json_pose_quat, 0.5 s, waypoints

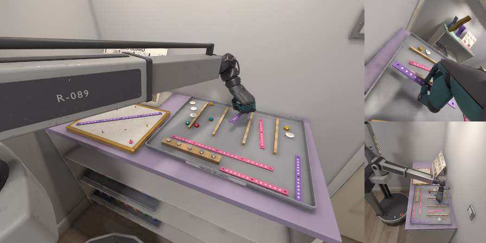R 798 -254 48, 0 1 -100, -19 -98 -1, 0, tips 18 35 104, 19 60 104, 7 33 76, -8 29 69, -17 31 61. Base. Camera 124 -349 458, 69 42 -58, 51 -86 -1
{"arm": {"position": [0.798, -0.254, 0.048], "rotation": [0.005, -0.996, 0.094, 0.000], "gripper": 0.000, "thumb": [0.018, 0.035, 0.104], "index": [0.019, 0.060, 0.104], "middle": [0.007, 0.033, 0.076], "ring": [-0.008, 0.029, 0.069], "little": [-0.017, 0.031, 0.061]}, "base": [0.000, 0.000, 0.000]}

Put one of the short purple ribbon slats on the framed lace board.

{"arm": {"position": [0.754, -0.198, 0.064], "rotation": [-0.001, -0.991, 0.136, -0.003], "thumb": [0.017, 0.037, 0.102], "index": [0.019, 0.057, 0.102], "ring": [-0.008, 0.029, 0.067], "little": [-0.017, 0.031, 0.062]}}
